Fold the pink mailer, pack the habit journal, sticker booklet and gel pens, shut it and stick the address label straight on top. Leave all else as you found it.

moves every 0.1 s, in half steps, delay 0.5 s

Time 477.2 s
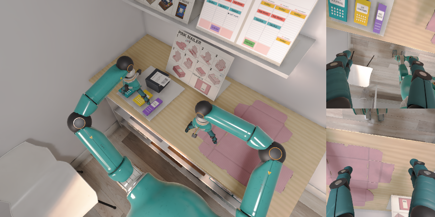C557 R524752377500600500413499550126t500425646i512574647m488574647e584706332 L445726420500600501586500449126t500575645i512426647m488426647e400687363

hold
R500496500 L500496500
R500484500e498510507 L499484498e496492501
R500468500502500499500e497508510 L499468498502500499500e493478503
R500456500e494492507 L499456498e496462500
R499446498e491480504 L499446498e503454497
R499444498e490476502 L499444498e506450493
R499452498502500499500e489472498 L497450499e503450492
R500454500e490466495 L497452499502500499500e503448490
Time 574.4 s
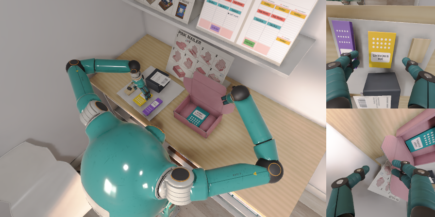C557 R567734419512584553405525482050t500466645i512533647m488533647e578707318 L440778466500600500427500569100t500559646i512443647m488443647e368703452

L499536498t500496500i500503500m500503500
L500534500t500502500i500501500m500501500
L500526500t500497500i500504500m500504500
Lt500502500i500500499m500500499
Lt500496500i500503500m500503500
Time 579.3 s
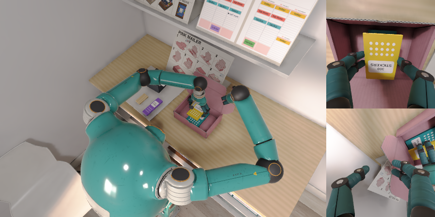C557 R568734419512584553405525482050t500466645i512533647m488533647e578707318 L526773427500600500424500565070t500546646i512458646m488458646e454721447

L498554501
L497562499
L500556500
L499542498
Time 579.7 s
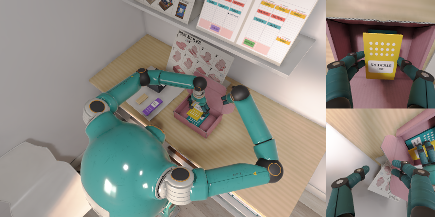C557 R567734419512584553405525482050t500466645i512533647m488533647e578707318 L525773427500600500424500565070t500546646i512458646m488458646e453721447

L500526500
L500512500
hold
hold
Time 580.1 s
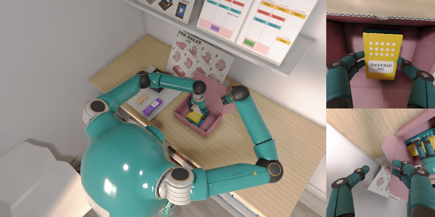C557 R567734419512584553405525482050t500466645i512533647m488533647e578707318 L525783428500600500424500565070t500546646i512458646m488458646e453725446

hold
hold
Lt500494500i500505500m500505500
Lt500499500i500501500m500501500
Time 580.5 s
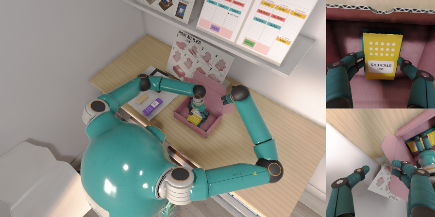C557 R567734419512584553405525482050t500466645i512533647m488533647e578707318 L525789428500600500424500565070t500546646i512458646m488458646e452729445

Lt500502500i500498500m500498500
Lt500503500i500497500m500497500
Lt500503500i500496500m500496500
Lt500506500i500492500m500492500
Lt500504500
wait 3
L500482500
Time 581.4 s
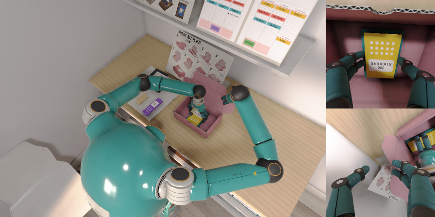C557 R567734419512584553405525482050t500466645i512533647m488533647e578707318 L525789427500600500424500565076t500549646i512455647m488455647e452729445

L500452500
L484430505
L454426510
L430438520500502500500
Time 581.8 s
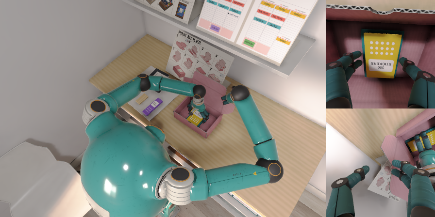C557 R567734419512584553405525482050t500466645i512533647m488533647e578707318 L525789428500600500424500565086t500553646i512449647m488449647e452729445

L414458537e423476546
L406476546501502502500
L403488549499502503500
L401494550498504501500
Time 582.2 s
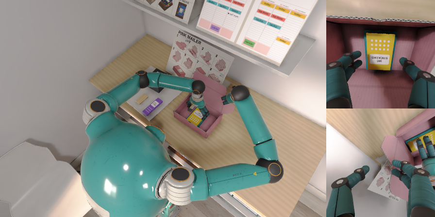C557 R568734419512584553405525482050t500466645i512533647m488533647e578707318 L523778428500600500424500565087t500553646i512449647m488449647e451725447

L401494550
L402498542
L405504533501502502500
L407512520501504502500
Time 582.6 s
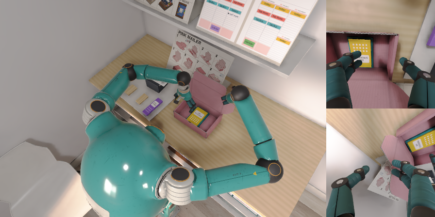C557 R567734419512584553405525482050t500466645i512533647m488533647e578707318 L504770436501600501425500566087t500553646i512449647m488449647e435720456

L410522507
L413528500498502501500
L414528497
L432522497500502500500
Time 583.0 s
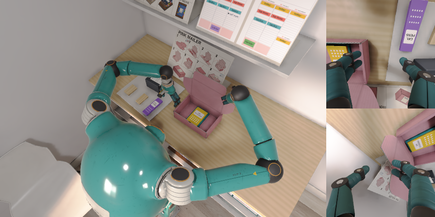C557 R567734419512584553405525482050t500466645i512533647m488533647e578707318 L482769446501600500426501568087t500553646i512449647m488449647e412718461

L468510498
hold
hold
hold
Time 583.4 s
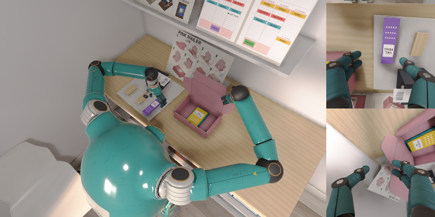C557 R567734419512584553405525482050t500466645i512533647m488533647e578707318 L463774447500600500428500569087t500553646i512449647m488449647e392715460

hold
L500506500t500493500i500504500m500504500
L500512500t500485500i500512500m500512500
L500514500t500487500i500512500m500512500
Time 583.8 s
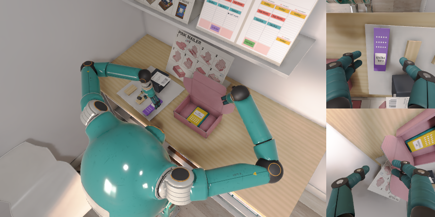C557 R567734419512584553405525482050t500466645i512533647m488533647e578707318 L457776447500600500428500570087t500553646i512449647m488449647e383712458

L500514500t500493500i500512500m500512500
L498514501t500498500i500505500m500505500
L498514501t500501500i500501500m500501500
L500514500t500496500i500502500m500503500
L500514500t500497500m500502500
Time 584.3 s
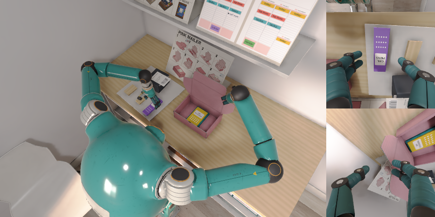C557 R567734419512584553405525482050t500466645i512533647m488533647e578707318 L457777447500600500428500570076t500546646i512453647m488453647e383713458

L500516500t500496500i500503500m500503500
L501520502500498500500t500499500i500501500m500501500
L500526500
L500530500
